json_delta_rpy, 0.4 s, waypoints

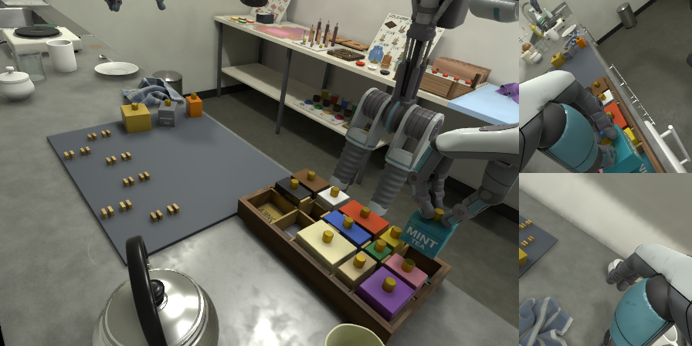R 591 -572 1163, 0 0 -100, 100 0 0, 119, tips 21 -14 152, 30 130 154, 6 130 155. L 566 390 1051, 2 -2 -100, 4 100 -2, 6, tips 21 -44 153, 34 -71 155, 9 -70 155. Base. Camera 1030 478 1339, -57 -59 -56, -76 64 10

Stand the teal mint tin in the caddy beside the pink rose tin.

{"right": {"position": {"x": -0.1, "y": -0.2, "z": -0.7}, "rotation": {"roll": 0.0, "pitch": 0.1, "yaw": 0.0}, "thumb": {"thumb_x": 0.0, "thumb_y": 0.1, "thumb_z": 0.0}}, "left": {"position": {"x": -0.6, "y": 10.8, "z": -16.8}, "rotation": {"roll": 0.6, "pitch": 0.9, "yaw": -0.9}, "grip": 0.00, "thumb": {"thumb_x": -0.4, "thumb_y": -9.0, "thumb_z": -2.8}, "index": {"index_x": -0.9, "index_y": 4.1, "index_z": -1.3}, "middle": {"middle_x": -0.8, "middle_y": 4.3, "middle_z": -1.7}}, "base": {"forward": 0.0, "left": -0.1, "turn_left": 0.0}}
